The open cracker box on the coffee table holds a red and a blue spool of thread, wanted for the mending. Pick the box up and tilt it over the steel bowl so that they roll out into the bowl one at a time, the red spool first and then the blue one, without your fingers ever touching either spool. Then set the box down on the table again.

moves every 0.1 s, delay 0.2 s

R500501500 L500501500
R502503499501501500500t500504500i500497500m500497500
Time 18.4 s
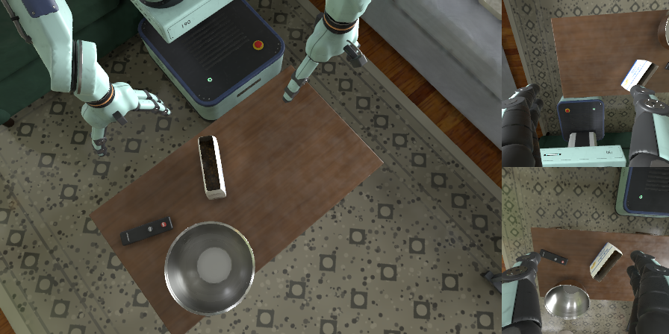C576 R429691323500600500578500563152t500408677i515590678m485590678e401577394 L541672350500600500422500437152t500592677i515409678m485409678e523595436

R505506499502502501500t500507500i500493500m500493500
R511511497504503502500t500510500i500490500m500490500
R517516494507505503500t500510500i500489500m500489500
R524523491511508505500t500509500i500490500m500490500
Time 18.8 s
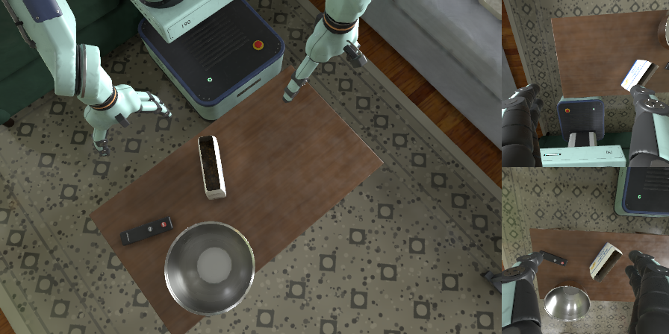C576 R430692322499600502579499561149t500414677i515585679m485585679e401578392 L541672349500600500422500437152t500592677i515409678m485409678e523595436

R530528489513510506500t500508500i500489500m500489500
R533531489514511506500t500506499i500490499m500490499
R532531489514511507500t500506499i500490499m500490499
R531531489514510507500t500506500i500490500m500490500 L500501501
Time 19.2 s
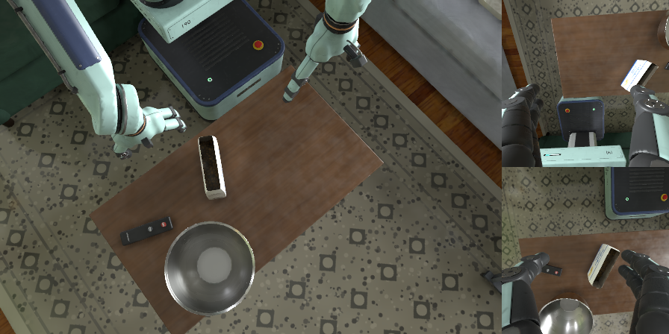C576 R441701319494598519586496551124t500425677i515572679m485572679e408587376 L541672349500600500422500437152t500592677i515409678m485409678e523595436

R531530489513510506500t500507500i500489500m500489500
R531530489512510505500t500508500i500488500m500488500
R530529490512510505500t500509500i500495500m500495500
R528528491512509505500t500509500i500495500m500495500
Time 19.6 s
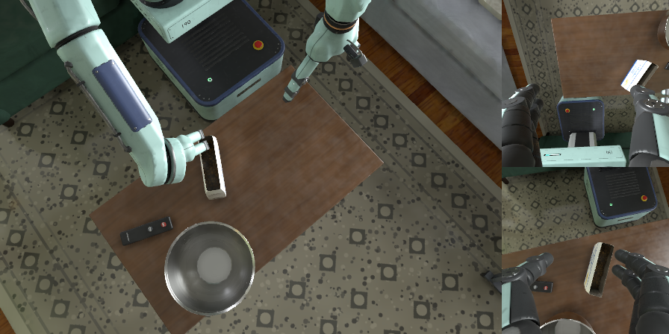C576 R455715314489590542594496534101t500434677i515557678m485557678e426610352 L541672350500600500422500437152t500592677i515409678m485409678e523595436

R526526491512509505500t500509500
R524524491510508505500t500498500i500498500m500498500
R520521493508507504500t500506500i500491500m500491500
R514515496506505503500t500499500i500499500m500499500
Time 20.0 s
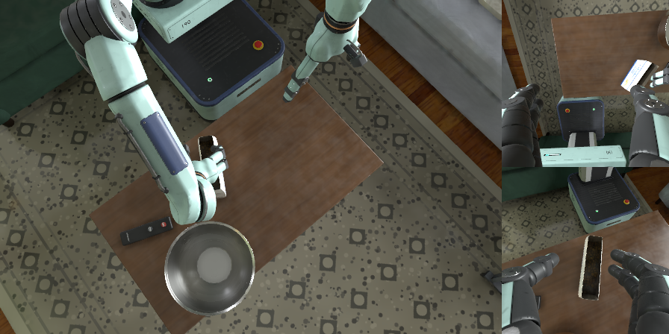C576 R466725311489581558598498521088t500443677i515553678m485553678e439632342 L541672349500600500422500437152t500592677i515409678m485409678e523595436

R507509497504503501500t500504500
R503505499t500503500
Rt500503500
hold
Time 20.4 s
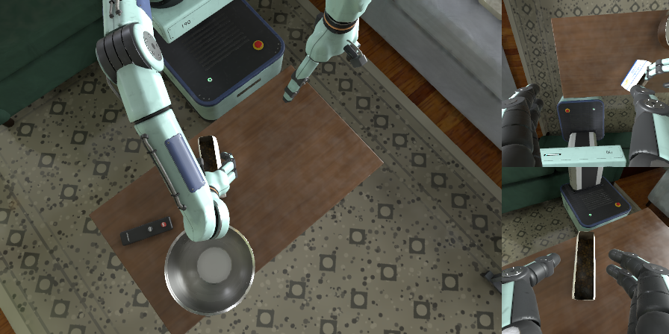C576 R471729309490576564599500516084t500444677i515551678m485551678e444643340 L541672349500600500422500437152t500592677i515409678m485409678e523595436

hold
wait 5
R500506500
R500512500
R500521501500499501500
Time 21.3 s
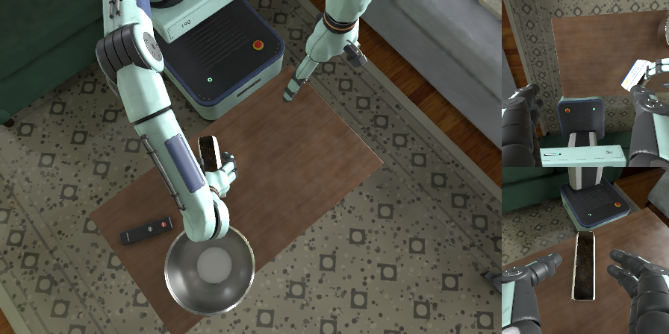C576 R471729309490577563599500516083t500446677i515552678m485552678e444643340 L541672350500600500422500437152t500592677i515409678m485409678e523595436

R500529501
R501537501500499500500
R500541501t500502500i500498500m500498500
R500539501t500505500i500495500m500495500
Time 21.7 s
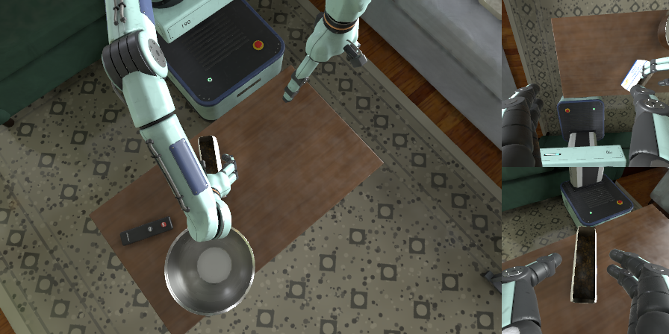C576 R471737310489576564599500517083t500446677i515552678m485552678e445648339 L541672350500600500422500437152t500592677i515409678m485409678e523595436

R500534500
R500524499t500505500i500495500m500495500
R500515499t500505500i500495500m500495500
R501507499t500503500i500498500m500498500
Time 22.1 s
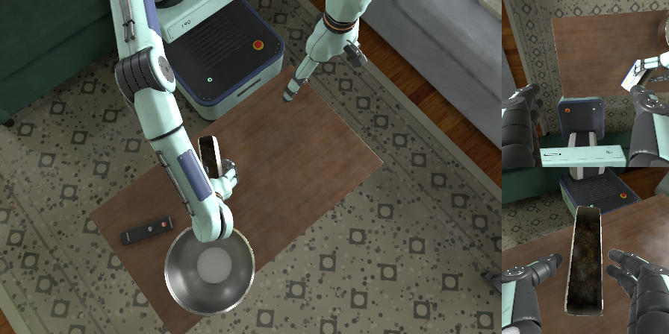C576 R471754310489576564598500517075t500450677i515548678m485548678e447662338 L541672350500600500422500437152t500592677i515409678m485409678e523595436

Rt500512498i500491499m500491499
Rt500502500i500498500m500498500
R500501500t500507499i500494499m500494499
Rt500514497i500488498m500488498
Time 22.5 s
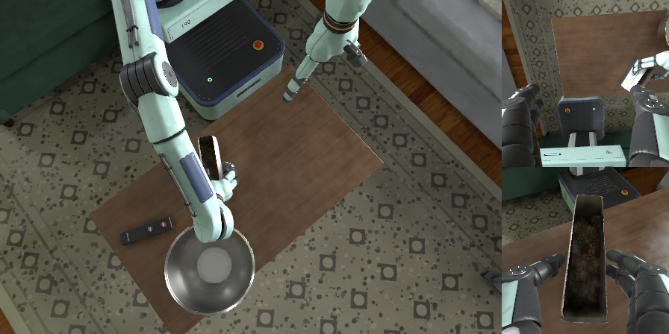C576 R471757310489576563598500517062t500458676i515542678m485542678e447664338 L541672350500600500422500437152t500592677i515409678m485409678e523595436

Rt500525493i500480496m500480496
Rt500526493i500479496m500479496
Rt500527492i500478495m500478495
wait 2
R500496500
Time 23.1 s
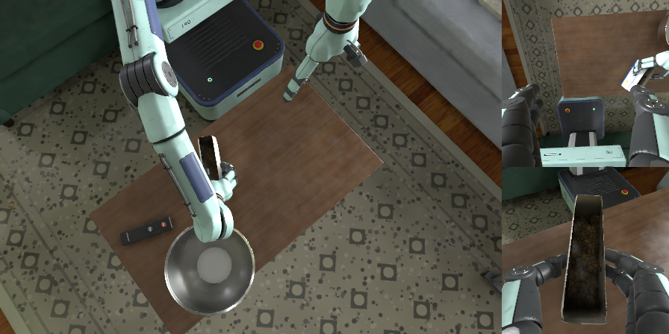C576 R471757310489577563599500517055t500461676i515539677m485539677e447663338 L541672350500600500422500437152t500592677i515409678m485409678e523595436

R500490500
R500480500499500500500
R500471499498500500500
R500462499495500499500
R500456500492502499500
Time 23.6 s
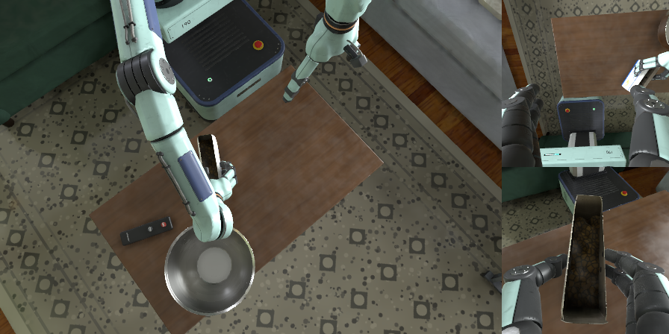C576 R471752310489577563599500517055t500461676i515539677m485538677e446659338 L541672349500600500422500437152t500592677i515409678m485409678e523595436

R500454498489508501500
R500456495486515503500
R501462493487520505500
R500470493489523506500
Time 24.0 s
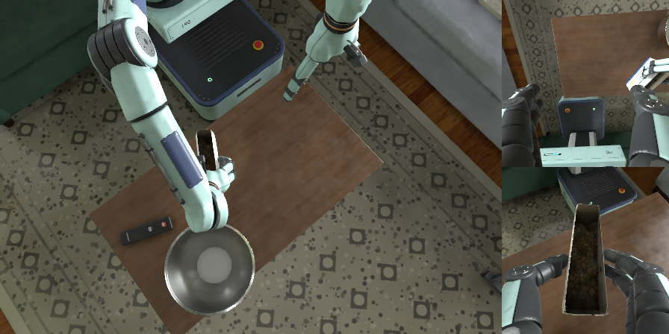C576 R471733309493585552600503509054t500462676i515538677m485538677e439630343 L541672350500600500422500437152t500592677i515409678m485409678e523595436

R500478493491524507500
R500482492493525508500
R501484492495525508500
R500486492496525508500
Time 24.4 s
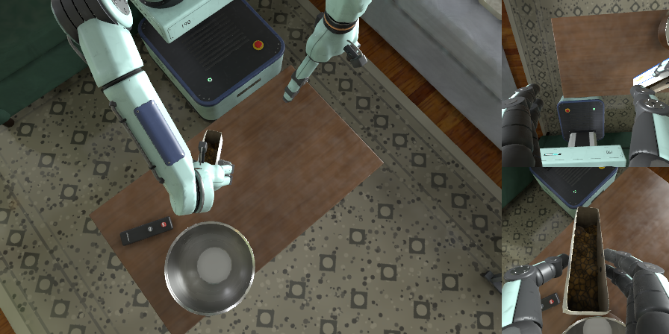C576 R471721305500592539596511475054t500462676i515538677m485538677e435617349 L541672350500600500422500437152t500592677i515409678m485409678e523595436

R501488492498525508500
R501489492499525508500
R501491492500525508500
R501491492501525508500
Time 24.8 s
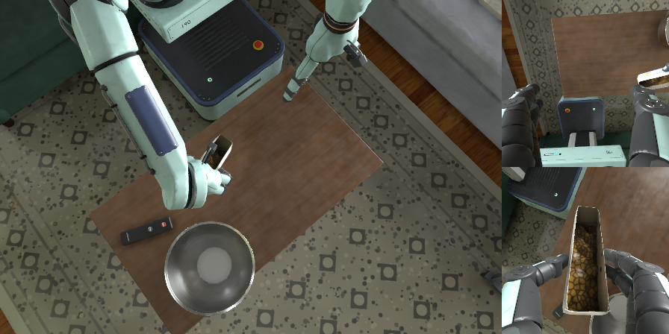C576 R471715302502594534579520441054t500462676i515538677m485538677e437613351 L541672350500600500422500437152t500592677i515409678m485409678e523595436

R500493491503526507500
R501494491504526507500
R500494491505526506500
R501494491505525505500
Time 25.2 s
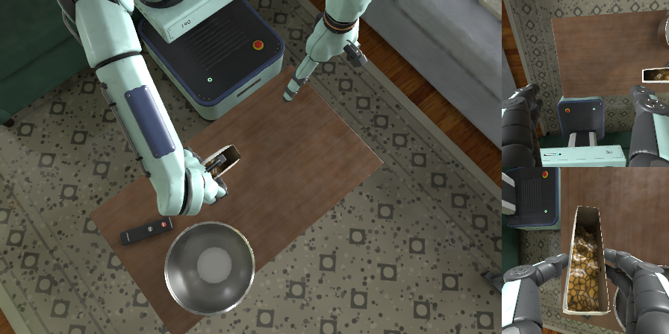C576 R472712299504594535553527420054t500462676i515538677m485538677e438614351 L541672350500600500422500437152t500592677i515409678m485409678e523595436

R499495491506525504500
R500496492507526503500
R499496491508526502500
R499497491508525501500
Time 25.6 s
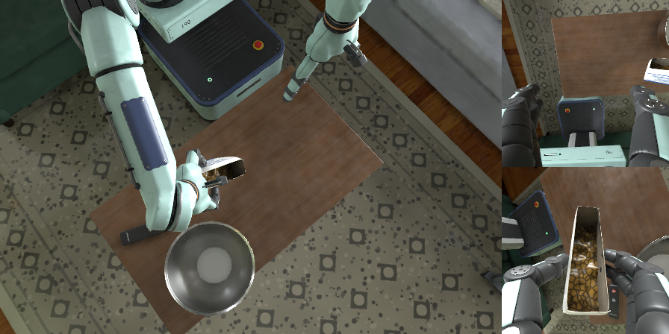C576 R472709295511591539518537409054t500462676i515538677m485538677e440619348 L541672350500600500422500437152t500592677i515409678m485409678e523595436

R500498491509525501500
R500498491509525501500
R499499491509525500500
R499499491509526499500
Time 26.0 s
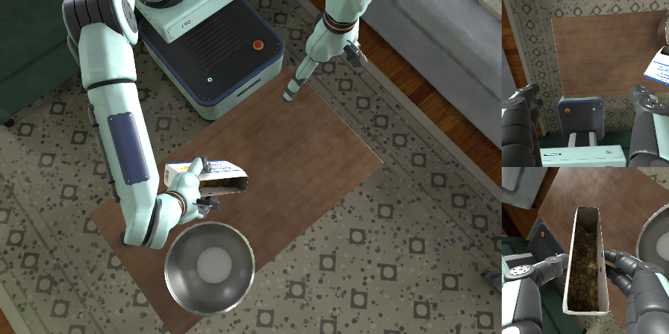C576 R472707291526586544478549416054t500462676i515538677m485538677e437627344 L541672350500600500422500437152t500592677i515409678m485409678e523595436

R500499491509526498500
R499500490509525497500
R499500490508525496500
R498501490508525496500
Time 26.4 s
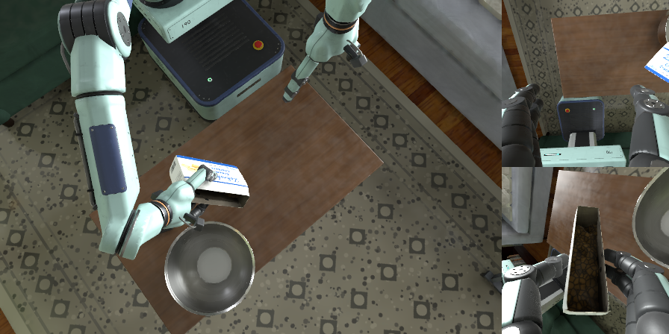C576 R473706286544580542451560437054t500462676i515538677m485538677e431629342 L541672349500600500422500437152t500592677i515409678m485409678e523595436

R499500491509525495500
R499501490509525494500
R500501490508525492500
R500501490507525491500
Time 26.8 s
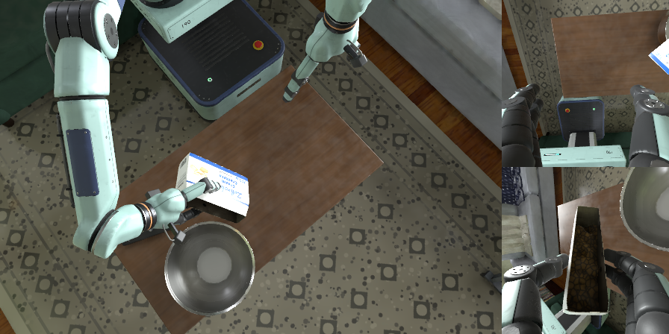C576 R473706283560573534438569462054t500462676i515538677m485538677e427628343 L541672350500600500422500437152t500592677i515409678m485409678e523595436

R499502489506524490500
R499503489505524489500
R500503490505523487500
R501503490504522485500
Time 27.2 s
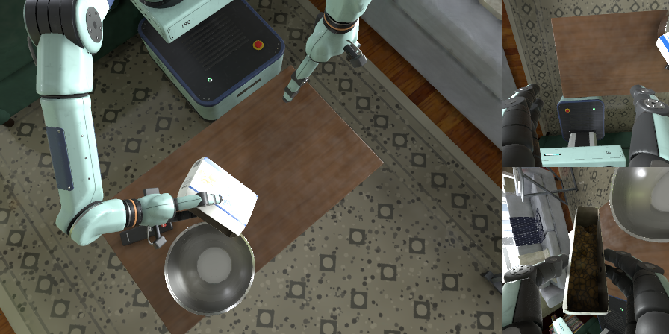C576 R473707277577561517439579493054t500462676i515538677m485538677e421624344 L541672350500600500422500437152t500592677i515409678m485409678e523595436

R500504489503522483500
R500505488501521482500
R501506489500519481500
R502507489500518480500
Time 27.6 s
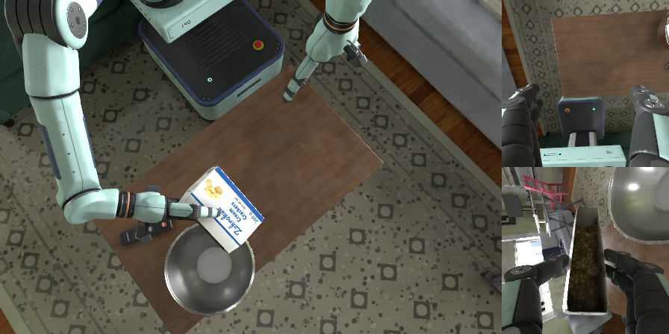C576 R473708271591540489462591518054t500462676i515538677m485539677e413623345 L541672349500600500422500437152t500592677i515409678m485409678e523595436

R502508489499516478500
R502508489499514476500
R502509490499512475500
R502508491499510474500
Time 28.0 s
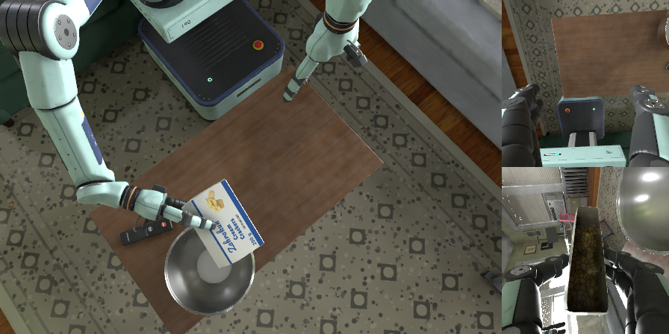C576 R474709266594516469491597523054t500462676i515538677m485539677e408630343 L541672350500600500422500437152t500592677i515409678m485409678e523595436

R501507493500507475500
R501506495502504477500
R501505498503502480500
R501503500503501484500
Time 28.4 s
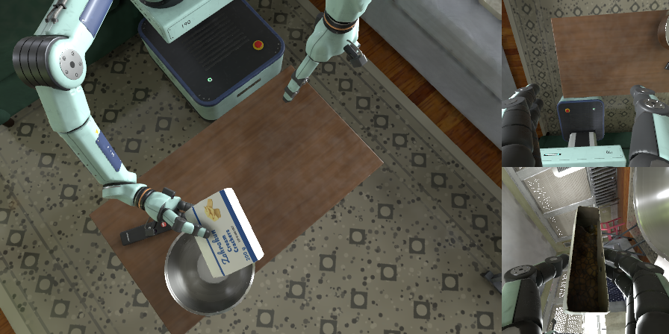C576 R474712262587480455532592522054t500462676i515538677m485539677e402654338 L541672349500600500422500437152t500592677i515409678m485409678e523595436

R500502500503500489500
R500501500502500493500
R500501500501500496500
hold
